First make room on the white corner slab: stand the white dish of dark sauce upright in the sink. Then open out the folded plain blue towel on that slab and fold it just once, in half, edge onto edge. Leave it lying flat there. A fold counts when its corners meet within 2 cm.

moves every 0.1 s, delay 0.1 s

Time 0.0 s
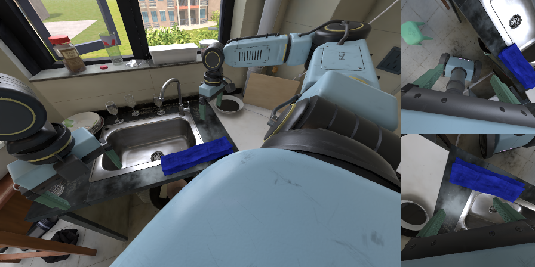C546 R510590375500600500441500419110e579523347 L437578289500600501559499581110e396535227

hold
R500500499501499500500 L500500501500501500500
R501499497502496500491 L501499501500502500500
R502497495504492500500 L502499503501505500500
R503496492507488500489 L502498505502508500492
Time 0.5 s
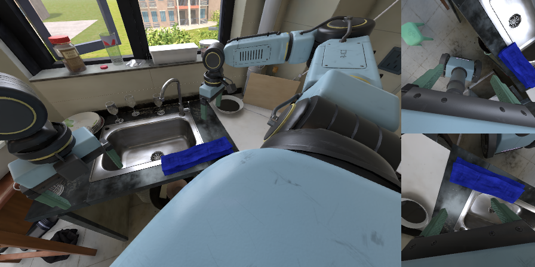C546 R510589374500600503445502417101e579522347 L437578289500600501561499579110e396534227

R505495488510484500500 L503498507502511500500
R506494486512480501490 L504498508503514499496
R509494490512477501500 L505497509504515499500
R513494498512477500491 L505497510504516500495
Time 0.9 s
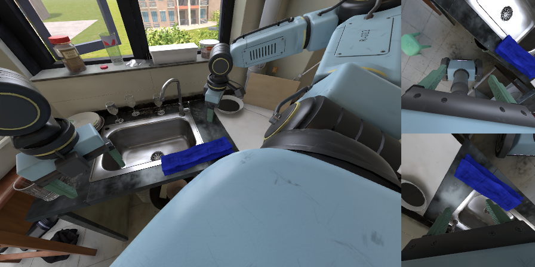C546 R513587369496598518468516407080e582509342 L439577292501600505575496566098e397534229

R518494510512479500500 L505497510503517500500
R524495521511482501492 L505497510503517499496
R529496532510484501500 L505497510503516499500
R532497541509485500493 L506497510504516500495
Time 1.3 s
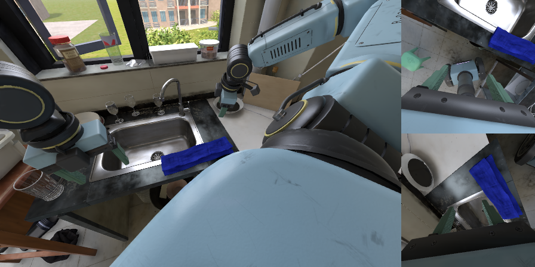C546 R522585375488594533497533406063e586497332 L441576297503600509589493545089e398535230

R534498546508485500500 L506497510504516500500
R535498547508485500492 L505497510503517499496
R535497546509485500500 L505497510503517499500
R535497546509485499492 L505497510503516500495
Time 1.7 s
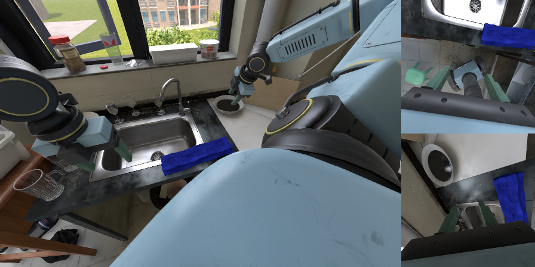C546 R536584395479589540517544412048e590495326 L443574301507599513597491521080e399535232

R535497546509485499500 L506497510504516500500
R535497546509485500492 L506496510504516499496
R534497545509485500500 L506497510503517499500
R532498544509485499494 L505497510503517500495
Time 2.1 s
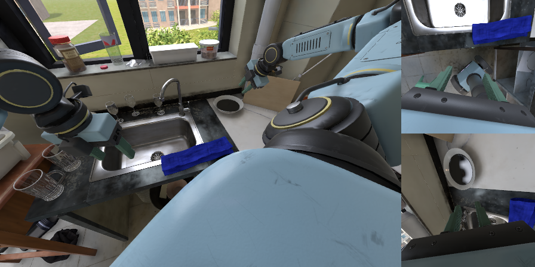C546 R552582415469583546535555424032e596507326 L446573305511598516599490496071e401535234

R529498539508487499500 L505497509503516500500
R524498532507490499500 L505497509504516499496e504498505
R518498523505493499500 L506497509504517499500e504497505
R512499515503495499500 L505497509503517499495
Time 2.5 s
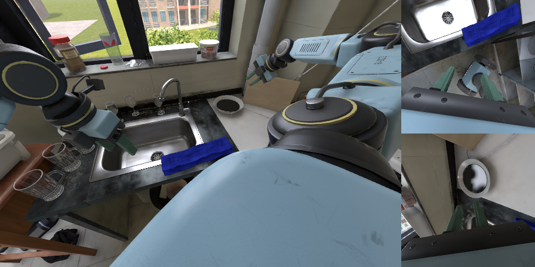C546 R563582431461578549547562438026e596522332 L448571310516597518595490470062e403535237

R507500508 L506497509503516500500
R503499503501499500500 L506496509504516500496
L505496509504516499500
L505497509503517499495
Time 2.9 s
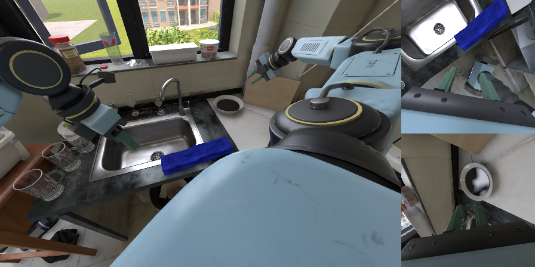C546 R566581434459577549550564441026e595525334 L451570314520596518585492447053e405535239

L506497510503517500500
L506497509504516500496
R500500500 L506497509504516499500
L505497509503516499492
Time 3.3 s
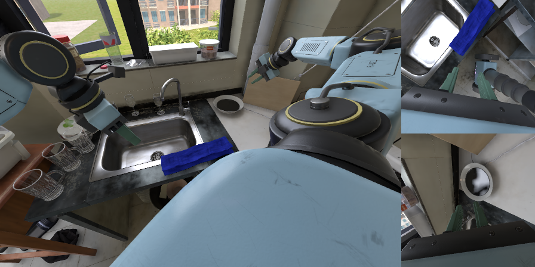C546 R566581434459577549549564441026e595525334 L453568318525595517568495427044e408535242

L505497509503516500500
L505497508503516500500
L505497507503514500500
L504497506503511500500
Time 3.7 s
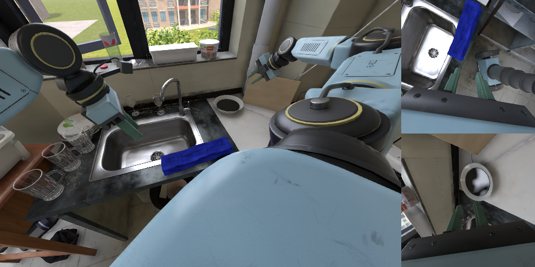C546 R566581434459577549549564441026e595525334 L455567321530594514549498413036e412535246

L503498505502508500500
L501499503501506500500
L501500501
hold
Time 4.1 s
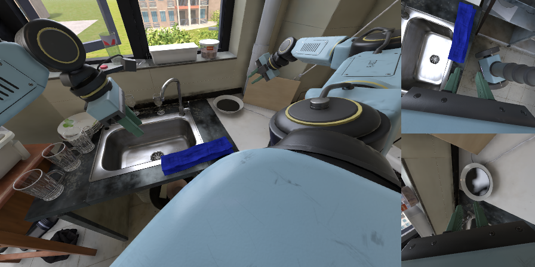C546 R566581434459577549549564441026e595525334 L456566323531594513538500408036e415534248

L500500500
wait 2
R500502500 L500502500
R500506500e500505500 L500506500e499504499
R500512500e500512500 L500512500e499510499
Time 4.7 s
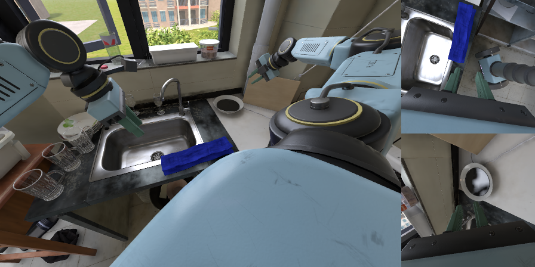C546 R566582434459577549549564441026e595525334 L456567323531594513538500408036e415534248

R500518500e500518500 L500517500e499517500
R500522500e500521500 L500522501e500522500
R500526500e500523501 L500526501e499525499
R500526500e499522501 L500526500e499524499
